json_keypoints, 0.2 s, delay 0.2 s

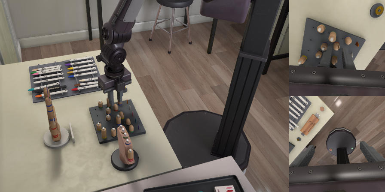R 442 36 1143, 0 0 -100, 0 -100 0, 110. L 320 475 841, 0 0 -100, -56 -83 0, 24. Base. Camera -82 1253 1626, 26 -71 -66, -93 -37 3
{"right": {"points": [442.3, 36.4, 1263.5, 442.0, 101.2, 1143.4, 442.1, -28.8, 1143.6]}, "left": {"points": [319.5, 475.0, 961.3, 307.1, 456.4, 841.3, 332.0, 493.1, 841.2]}, "base": [0.0, 0.0, 0.000]}

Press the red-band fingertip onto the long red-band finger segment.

{"right": {"points": [442.1, 36.6, 1263.5, 441.9, 101.3, 1143.4, 442.0, -28.7, 1143.6]}, "left": {"points": [319.7, 475.2, 936.3, 307.5, 456.6, 816.3, 332.3, 493.3, 816.3]}, "base": [-0.2, 0.0, 0.000]}
